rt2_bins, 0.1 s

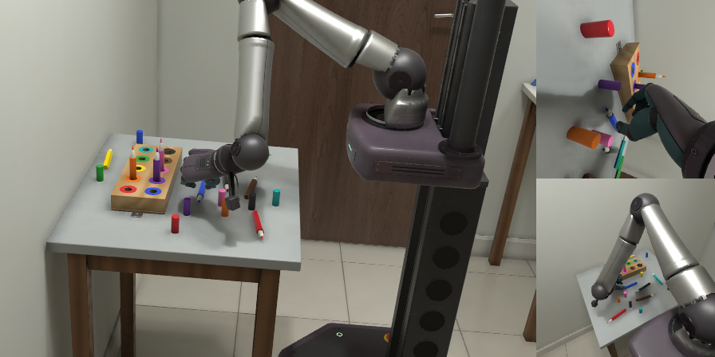R 483 37 44, -1 -72 -69, 100 -1 -1, 10, tips 15 29 124, 16 65 125, 6 43 74, -10 40 66, -21 39 59. Base. Camera 344 1515 790, -1 -90 -44, -100 -3 8

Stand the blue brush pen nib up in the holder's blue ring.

0 128 128 128 128 128 128 227 128 128 128 128 128 128 128 128 128 128 128 128 128 128 128 128 128 128
